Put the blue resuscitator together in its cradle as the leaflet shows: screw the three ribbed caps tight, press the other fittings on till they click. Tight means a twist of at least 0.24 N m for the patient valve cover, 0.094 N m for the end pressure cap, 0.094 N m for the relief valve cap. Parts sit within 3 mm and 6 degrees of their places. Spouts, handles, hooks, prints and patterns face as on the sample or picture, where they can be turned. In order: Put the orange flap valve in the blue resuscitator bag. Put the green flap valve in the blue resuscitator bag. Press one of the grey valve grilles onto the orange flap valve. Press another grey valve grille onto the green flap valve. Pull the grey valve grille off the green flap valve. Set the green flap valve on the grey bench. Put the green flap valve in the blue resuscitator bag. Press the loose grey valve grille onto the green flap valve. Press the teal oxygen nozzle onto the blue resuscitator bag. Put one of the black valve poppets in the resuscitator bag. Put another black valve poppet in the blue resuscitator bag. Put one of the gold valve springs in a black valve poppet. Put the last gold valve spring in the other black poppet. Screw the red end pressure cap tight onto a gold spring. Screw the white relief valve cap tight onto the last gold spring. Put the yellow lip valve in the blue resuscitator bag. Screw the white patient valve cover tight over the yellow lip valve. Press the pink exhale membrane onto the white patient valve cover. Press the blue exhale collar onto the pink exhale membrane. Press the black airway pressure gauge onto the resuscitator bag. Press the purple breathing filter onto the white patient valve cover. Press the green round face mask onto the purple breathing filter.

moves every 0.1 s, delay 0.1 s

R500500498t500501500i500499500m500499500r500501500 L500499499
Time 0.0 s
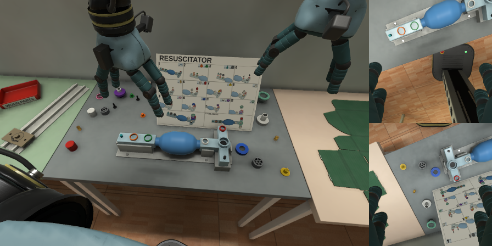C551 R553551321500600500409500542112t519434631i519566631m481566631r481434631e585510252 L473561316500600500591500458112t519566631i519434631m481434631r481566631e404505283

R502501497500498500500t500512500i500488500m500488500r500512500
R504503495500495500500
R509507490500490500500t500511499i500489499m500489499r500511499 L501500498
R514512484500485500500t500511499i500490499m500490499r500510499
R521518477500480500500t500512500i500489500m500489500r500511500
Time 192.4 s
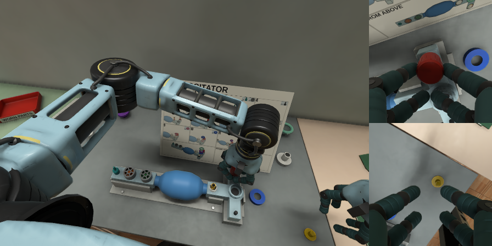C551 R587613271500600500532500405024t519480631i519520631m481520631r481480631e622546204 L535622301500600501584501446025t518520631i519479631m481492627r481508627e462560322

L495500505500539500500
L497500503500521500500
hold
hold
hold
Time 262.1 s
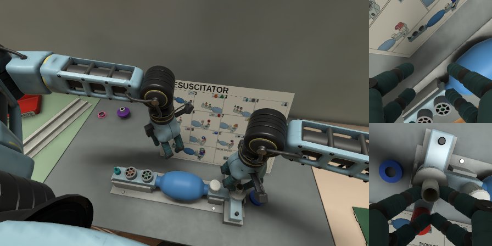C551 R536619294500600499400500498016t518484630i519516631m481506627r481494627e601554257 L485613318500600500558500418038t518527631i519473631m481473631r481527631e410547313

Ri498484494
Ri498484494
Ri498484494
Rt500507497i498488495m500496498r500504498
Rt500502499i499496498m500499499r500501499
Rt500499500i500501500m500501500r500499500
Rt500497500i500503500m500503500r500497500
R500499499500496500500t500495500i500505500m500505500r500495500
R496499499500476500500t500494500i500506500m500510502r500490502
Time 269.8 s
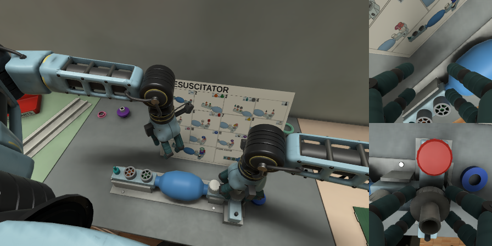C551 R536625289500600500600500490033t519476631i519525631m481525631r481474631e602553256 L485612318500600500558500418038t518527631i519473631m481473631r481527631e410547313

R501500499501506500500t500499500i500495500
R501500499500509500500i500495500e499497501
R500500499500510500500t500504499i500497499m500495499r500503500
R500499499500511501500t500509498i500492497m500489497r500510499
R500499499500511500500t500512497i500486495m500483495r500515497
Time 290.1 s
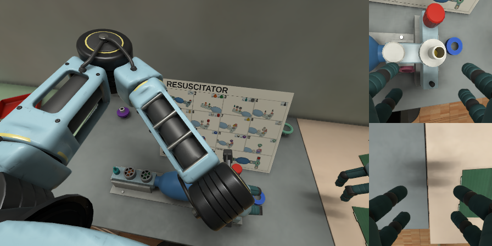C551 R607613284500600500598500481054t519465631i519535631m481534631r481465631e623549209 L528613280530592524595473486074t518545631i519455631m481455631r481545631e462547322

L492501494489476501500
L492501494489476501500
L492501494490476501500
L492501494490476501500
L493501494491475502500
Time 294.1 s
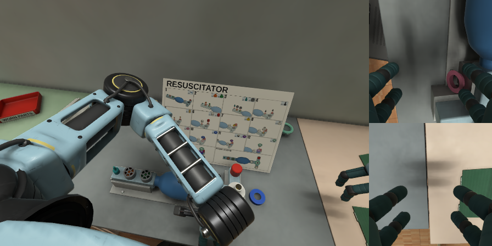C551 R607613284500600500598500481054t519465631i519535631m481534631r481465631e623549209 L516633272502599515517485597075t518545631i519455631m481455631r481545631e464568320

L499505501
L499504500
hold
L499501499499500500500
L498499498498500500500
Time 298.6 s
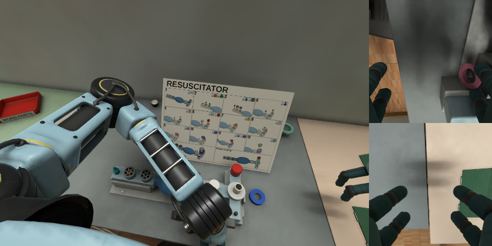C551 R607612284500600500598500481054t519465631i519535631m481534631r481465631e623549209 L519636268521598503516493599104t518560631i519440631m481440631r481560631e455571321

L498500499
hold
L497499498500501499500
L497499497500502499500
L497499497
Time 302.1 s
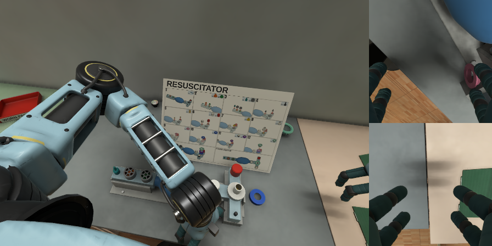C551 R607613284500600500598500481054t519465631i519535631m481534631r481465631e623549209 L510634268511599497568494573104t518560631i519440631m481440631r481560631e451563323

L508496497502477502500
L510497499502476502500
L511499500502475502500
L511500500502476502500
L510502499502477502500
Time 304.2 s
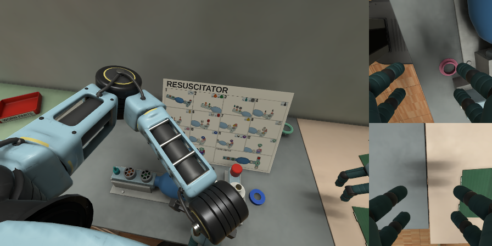C551 R607613284500600500598500481054t519465631i519535631m481534631r481465631e623549209 L512627265502600503546496589058t518537631i519463631m481461632r481537631e462564321

L499502500500528501500t500495500i500505500m500505500r500495500e502492501
L499502499499528501500t500497500i500504500m500505500r500496500
L499502499499527501500t500496499i500505499m500505499r500495499
L499502500500528501500t500492498i500511497m500511497r500489497
L499502500500528501500t500500499i500500499m500502500r500499500
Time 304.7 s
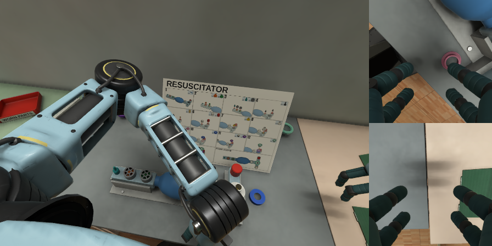C551 R607613284500600500598500481054t519465631i519535631m481534631r481465631e623549209 L512628265501600502578498562038t518527631i519473631m481471632r481527631e463561322

L499502500500528500500t500503501i500497501r500503501
L499502500500528500500t500504501
L498503500499528500500m500498500
L498502500500528501500r500501500
L499502500500527501500
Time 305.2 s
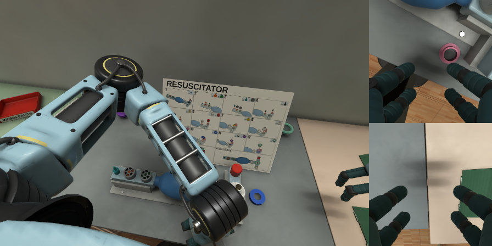C551 R607613284500600500598500481054t519465631i519535631m481534631r481465631e623549209 L512629266501600501597499525038t518527631i519473631m481474631r481527631e463559322

L500502500500527501500
L501503501499528500500e502492500
L502504502499528500500
L505506504499528500500
L507507506500527500500
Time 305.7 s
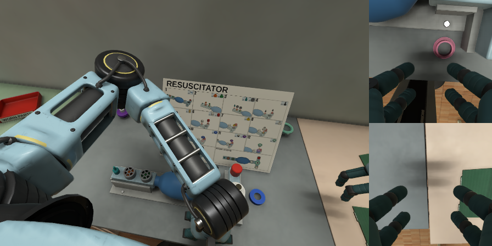C551 R607612284500600500598500481054t519465631i519535631m481534631r481465631e623549209 L512630266500600500599500484038t518527631i519473631m481473631r481527631e464556322

L509508507500525500500
L509507506500522500500
L506505504500514500500
L502502502
hold
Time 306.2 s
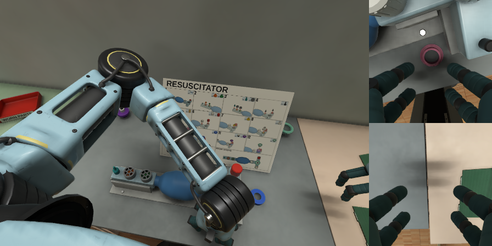C551 R607612284500600500598500481054t519465631i519535631m481534631r481465631e623549209 L516633269499600500588501452038t518527631i519473631m481473631r481527631e466555321

hold
hold
L499504500
L499509500
L499516500
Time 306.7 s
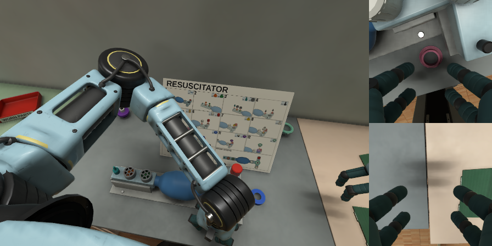C551 R607612284500600500598500481054t519465631i519535631m481534631r481465631e623549209 L516633269499600500587501450038t518527631i519473631m481473631r481527631e466555321

L499519499
L499518499
L499514499t500495500i500506500m500505500r500495500
hold
Lt500495500m500505500r500495500
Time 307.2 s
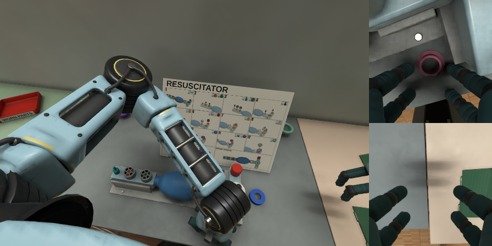C551 R607612284500600500598500481054t519465631i519535631m481534631r481465631e623549209 L516640269499600500587501450036t518526631i519474631m481474631r481526631e467559321

Lt500499500m500502500
Lt500499500i500502500m500502500r500498500
Lt500499500i500501500m500501500r500499500
hold
hold
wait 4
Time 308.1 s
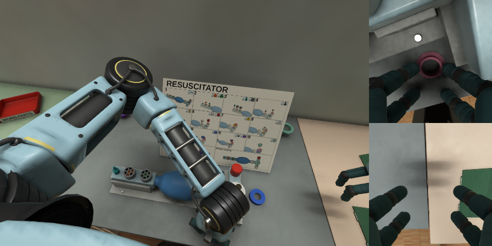C551 R607612284500600500598500481054t519465631i519535631m481534631r481465631e623549209 L516641269499600500587501451026t518521631i519479631m481479631r481521631e467560320

hold
L499499500
L499497500
L499495500
L498494499
L498494499
L499494499
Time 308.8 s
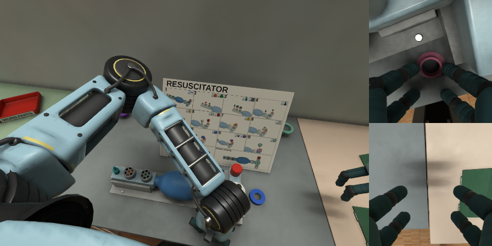C551 R607612284500600500598500481054t519465631i519535631m481534631r481465631e623549209 L516640269499600500587500451026t518521631i519479631m481479631r481521631e467559321

hold
hold
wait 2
L499496500
L499492500
L500485501
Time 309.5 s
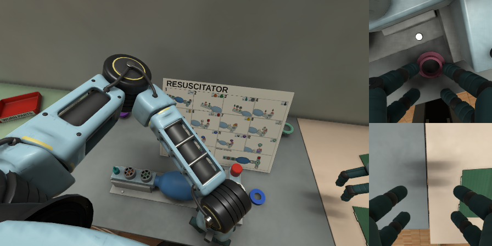C551 R607612284500600500598500481054t519465631i519535631m481534631r481465631e623549209 L516638269499600500587501451026t518521631i519479631m481479631r481521631e467558321

L500479501
L501471502
L501466502
L501464502
L501463502
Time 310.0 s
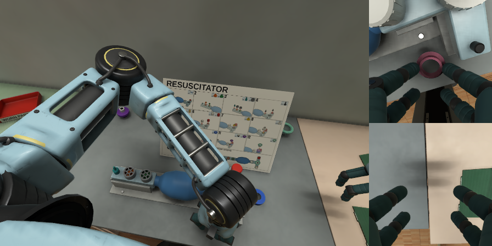C551 R607612284500600500598500481054t519465631i519535631m481534631r481465631e623549209 L517629270500600500587500451026t518521631i519479631m481479631r481521631e465553322

L502463503
L504464505
L510469510
L515475515
L520484521
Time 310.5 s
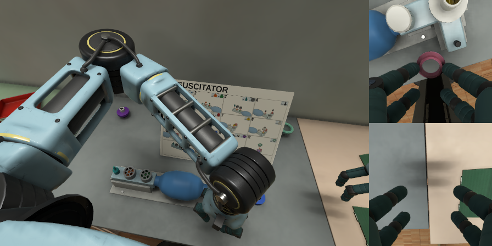C551 R607612284500600500598500481054t519465631i519535631m481534631r481465631e623549209 L519614272500600500587500451026t518521631i519479631m481479631r481521631e463546322

L523492524e503495499
L523498524
L522500522
L517502519501500499500
L513503514
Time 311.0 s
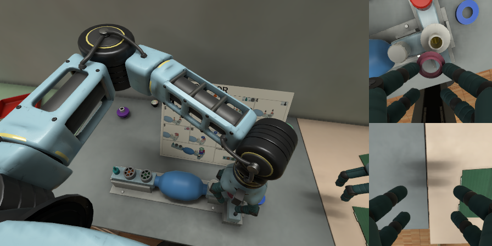C551 R607613284500600500598500481054t519465631i519535631m481534631r481465631e623549209 L528610281499600500587501450026t518521631i519479631m481479631r481521631e465544321

L507506508
L503507503
hold
hold
hold
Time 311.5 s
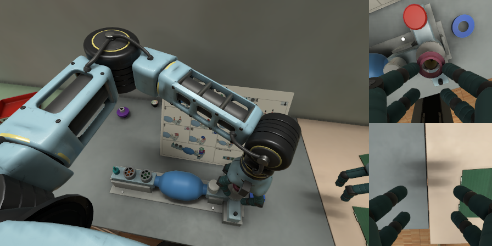C551 R607613284500600500598500481054t519465631i519535631m481534631r481465631e623549209 L532612285500600500587501450026t518521631i519479631m481479631r481521631e466545321

hold
L498501500
L498502500
L498503499
L498503499
L499504499
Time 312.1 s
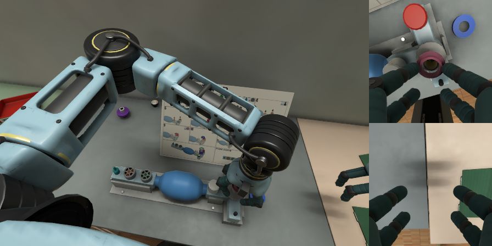C551 R607613284500600500598500481054t519465631i519535631m481534631r481465631e623549209 L532613285500600500587500450026t518521631i519479631m481479631r481521631e466546321

L499504500
L499504500
L499503500
L499502499
L499502499
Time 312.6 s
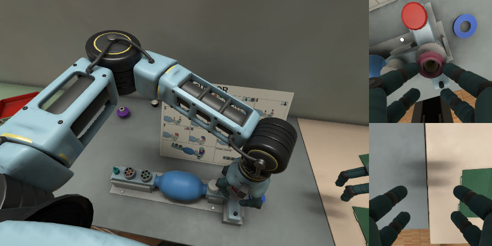C551 R607613284500600500598500481054t519465631i519535631m481534631r481465631e623549209 L532615285500600501587500450026t518521631i519479631m481479631r481521631e466547321

hold
hold
hold
L498503500
L498506500
L498509500
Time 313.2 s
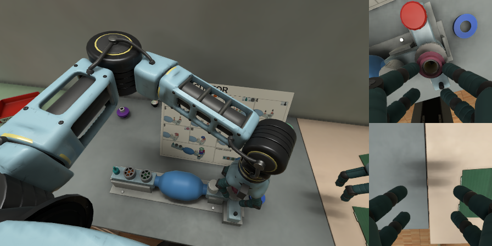C551 R607613284500600500598500481054t519465631i519535631m481534631r481465631e623549209 L532616285500600501587500450026t518521631i519479631m481479631r481521631e466547321

L499510499
L499511499
L499510499
hold
hold
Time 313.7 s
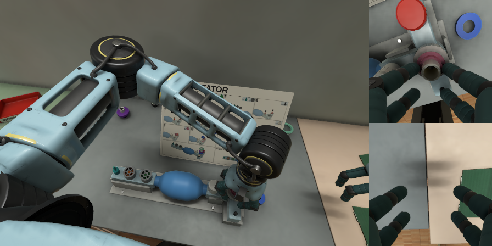C551 R607613284500600500598500481054t519465631i519535631m481534631r481465631e623549209 L532620285500600500587501450026t518521631i519479631m481479631r481521631e467549321

hold
hold
Lt500505500i500495500m500495500r500505500
hold
hold
L499499500500499500500t500501500
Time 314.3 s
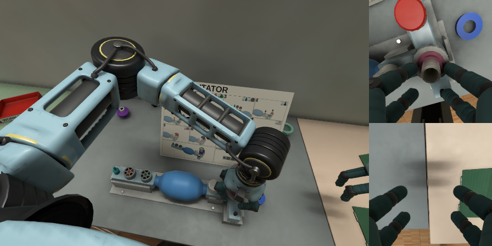C551 R607613284500600500598500481054t519465631i519535631m481534631r481465631e623549209 L532621285500600501587500450032t518525631i519476631m481476631r481524631e467549321

hold
hold
hold
L498494499
L498487499
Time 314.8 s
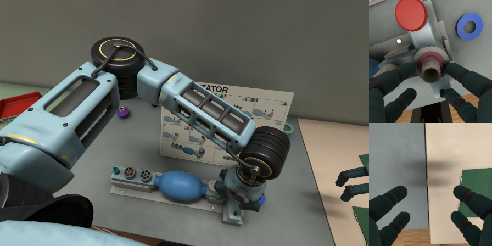C551 R607613284500600500598500481054t519465631i519535631m481534631r481465631e623549209 L532620285500600500587501451035t518526631i519474631m481474631r481526631e467549321

L499477499
L501470499
L508471498
L519476496t500505500i500495500m500495500r500505500
L534484492
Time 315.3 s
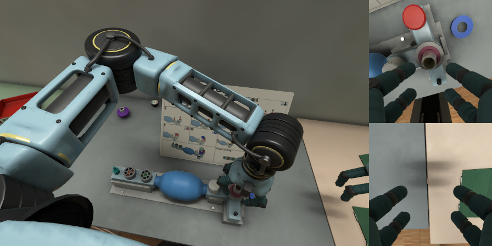C551 R607613284500600500598500481054t519465631i519535631m481534631r481465631e623549209 L534611285500600501587500451036t518526631i519474631m481474631r481526631e467545321

L545492490
L549500489
L545507490
L531511493
L517512496
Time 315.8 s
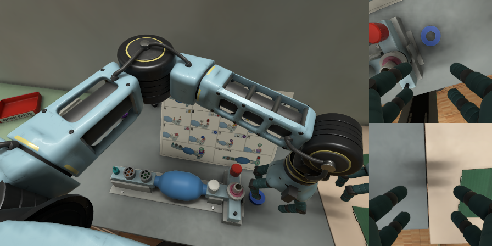C551 R607613284500600500598500481054t519465631i519535631m481534631r481465631e622549209 L552609281499600500587501451045t518531631i519470631m481469631r481530631e482545314

L507508498
hold
hold
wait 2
R498502500 L498502500
R498508500e500509502 L498509500e500507500
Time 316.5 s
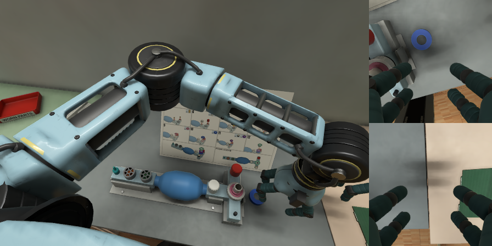C551 R607613284500600500598500481054t519465631i519535631m481534631r481465631e622549209 L555612280500600500587501451045t518531631i519470631m481469631r481530631e486547311

R498517500e500517502 L498518500e500515500
R499525499e500523501 L499526500e500522499
R499529499e500526501 L499529500e500528500
R499527499e500527501 L499527499e500528500
R499523499e500525501 L499523499e500526500
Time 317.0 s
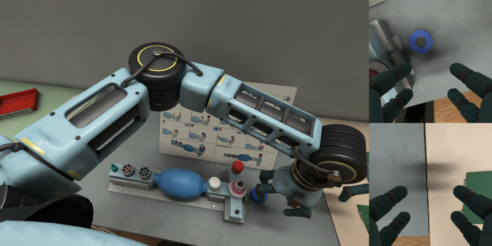C551 R607614284500600500598500481054t519465631i519535631m481534631r481465631e622550209 L555614280500600500587501451045t518531631i519470631m481469631r481530631e486547311

R499515499e500521501 L499515499e499520500
Re500513500
hold
hold
hold
